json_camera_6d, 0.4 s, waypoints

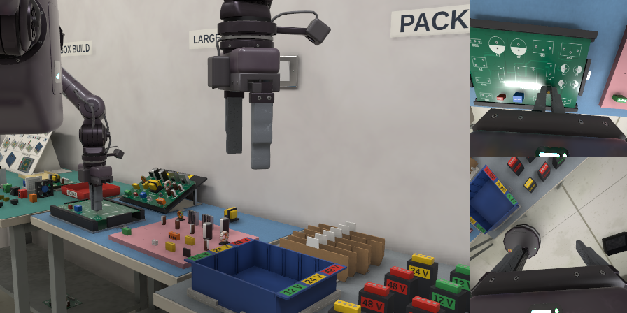R 13 -7 603, 0 99 16, 24 15 -96, 110. L -404 144 1433, 0 99 15, 73 11 -68, 9. Base. Camera 409, 0 -99 -16
{"right": {"position": [0.013, -0.007, 0.603], "rotation": [0.970, -0.034, 0.242, 0.245, 0.152, -0.958], "gripper": 0.110}, "left": {"position": [-0.404, 0.144, 1.433], "rotation": [0.684, -0.111, 0.720, 0.729, 0.107, -0.676], "gripper": 0.009}, "base": [0.000, 0.000, 0.000]}

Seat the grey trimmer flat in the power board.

{"right": {"position": [0.013, -0.007, 0.603], "rotation": [0.970, -0.035, 0.242, 0.244, 0.153, -0.958], "gripper": 0.110}, "left": {"position": [-0.403, 0.146, 1.434], "rotation": [0.684, -0.112, 0.721, 0.729, 0.108, -0.676], "gripper": 0.007}, "base": [0.000, 0.000, 0.000]}
